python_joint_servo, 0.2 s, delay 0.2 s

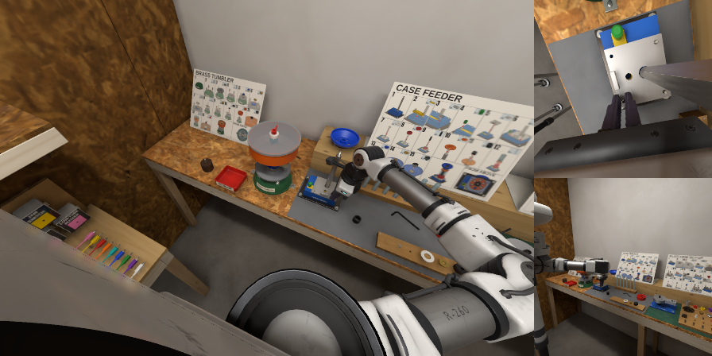R joints 63 86 -99 104 91 -73 -43, 730 -50 60, 3 19 -98, 99 -11 1, 9. Torso joints 665. Base. Camera 242 29 670, 60 24 -77, 37 -93 0
arm.servo_j([1.097, 1.507, -1.735, 1.817, 1.591, -1.281, -0.753])
arm.gripper.move(0.009)
torso.move(0.665)
base.move(0.000, 0.000, 0.000)

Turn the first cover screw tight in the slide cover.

arm.servo_j([1.123, 1.514, -1.749, 1.933, 1.388, -1.244, 0.307])
arm.gripper.move(0.006)
